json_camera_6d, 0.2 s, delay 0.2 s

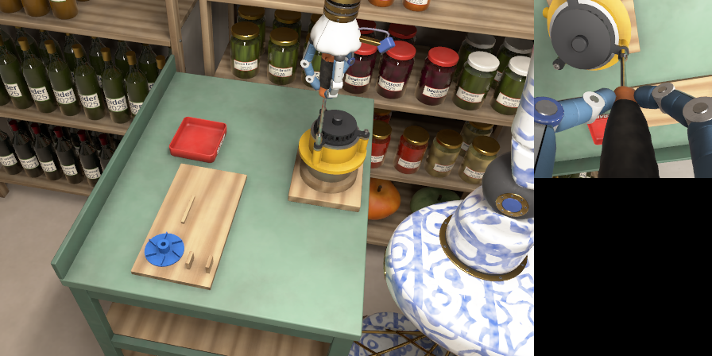R 116 -179 934, -6 67 74, -78 43 -45, 19, tips 0 -15 145, 16 10 146, -15 9 146. Base. Camera 879, 3 -68 -73
{"arm": {"position": [0.116, -0.179, 0.934], "rotation": [0.621, 0.602, -0.502, -0.781, 0.427, -0.455], "gripper": 0.019, "thumb": [0.000, -0.015, 0.145], "index": [0.016, 0.010, 0.146], "middle": [-0.015, 0.009, 0.146]}, "base": [0.000, 0.000, 0.000]}

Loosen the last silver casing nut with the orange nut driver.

{"arm": {"position": [0.115, -0.179, 0.935], "rotation": [0.996, -0.016, 0.084, 0.070, 0.720, -0.690], "gripper": 0.004, "thumb": [0.002, -0.004, 0.140], "index": [-0.009, -0.001, 0.131], "middle": [0.010, 0.001, 0.132]}, "base": [0.000, 0.000, 0.000]}
